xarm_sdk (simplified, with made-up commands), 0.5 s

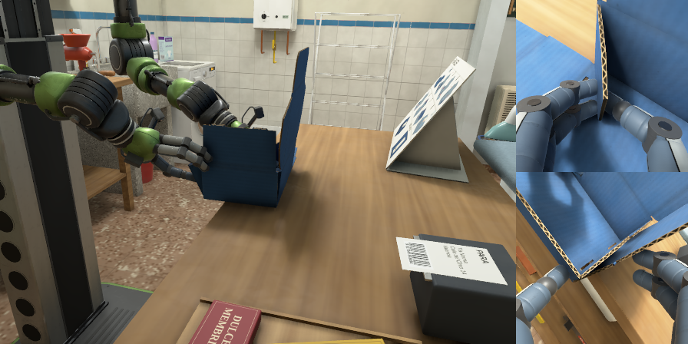R 424 -128 929, 82 33 -46, 57 -49 66, 61, tips 0 -41 146, 12 37 147, -12 38 146. L 538 77 885, 62 45 -64, 56 -83 -4, 0, tips 0 5 144, 12 -10 146, -12 -9 146. Base. Camera 715 -779 1206, -23 90 -37, 97 25 3
right.set_servo_cartesian([423.6, -127.8, 929.3, 124.7, -36.5, 89.6])
right.set_gripper_position(413)
right.move_thumb(0.0, -40.8, 145.7)
right.move_index(11.5, 37.4, 146.7)
right.move_middle(-11.5, 37.8, 146.4)
left.set_servo_cartesian([537.6, 77.5, 885.3, -176.6, -50.1, 31.3])
left.set_gripper_position(0)
left.move_thumb(0.0, 4.6, 143.9)
left.move_index(11.5, -10.1, 145.6)
left.move_middle(-11.5, -9.0, 146.2)
base.move(0.0, 0.0, 0.0)

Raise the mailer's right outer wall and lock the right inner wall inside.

right.set_servo_cartesian([434.4, -121.5, 935.1, 112.2, -29.2, 103.1])
right.set_gripper_position(389)
right.move_thumb(0.0, -37.5, 145.0)
right.move_index(11.5, 36.4, 146.6)
right.move_middle(-11.5, 38.0, 146.4)
left.set_servo_cartesian([537.5, 80.4, 868.7, -176.6, -48.6, 31.3])
left.move_thumb(0.0, -17.2, 131.1)
left.move_index(11.5, 10.2, 137.2)
left.move_middle(-11.5, 11.2, 136.9)
base.move(0.1, -0.1, 0.0)
